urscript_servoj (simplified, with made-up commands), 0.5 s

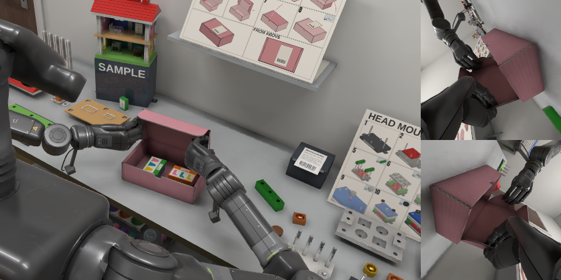R joints 56 49 -63 109 27 -16 -46, 601 -109 136, 98 8 -19, -9 100 -2, 0, tips 16 37 123, 21 49 124, 3 52 125, -12 54 120, -27 51 109. L joints 86 53 -106 113 -47 -28 40, 581 116 132, 99 -5 -10, 5 100 0, 0, tips 13 -39 123, 22 -51 125, 5 -56 123, -12 -61 121, -28 -56 109. Torso joints 224. Base. Camera -232 -383 793, 78 25 -58, 39 -91 13
right: servoj([0.9843, 0.8530, -1.0910, 1.8937, 0.4707, -0.2871, -0.8026])
right: rq_move(255)
right: set_thumb([0.016, 0.037, 0.123])
right: set_index([0.021, 0.049, 0.124])
right: set_middle([0.003, 0.052, 0.125])
right: set_ring([-0.012, 0.054, 0.120])
right: set_little([-0.027, 0.051, 0.109])
left: servoj([1.4982, 0.9253, -1.8574, 1.9678, -0.8218, -0.4873, 0.6910])
left: rq_move(255)
left: set_thumb([0.013, -0.039, 0.123])
left: set_index([0.022, -0.051, 0.125])
left: set_middle([0.005, -0.056, 0.123])
left: set_ring([-0.012, -0.061, 0.121])
left: set_little([-0.028, -0.056, 0.109])
set_torso([0.224])
set_base([0.000, 0.000, 0.0000])

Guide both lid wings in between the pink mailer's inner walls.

right: servoj([0.6094, 0.6426, -0.7648, 2.1014, 0.0220, -0.6514, -0.6433])
right: set_thumb([0.017, 0.062, 0.112])
right: set_index([0.019, 0.034, 0.117])
right: set_middle([0.005, 0.040, 0.118])
right: set_ring([-0.012, 0.053, 0.120])
right: set_little([-0.027, 0.049, 0.108])
left: servoj([1.5014, 0.8191, -1.8999, 2.1152, -0.5210, -0.8773, 0.4994])
left: set_thumb([0.019, -0.055, 0.117])
left: set_index([0.020, -0.036, 0.118])
left: set_middle([0.005, -0.053, 0.121])
left: set_ring([-0.012, -0.058, 0.121])
left: set_little([-0.027, -0.056, 0.109])
set_base([0.000, 0.000, -0.0001])
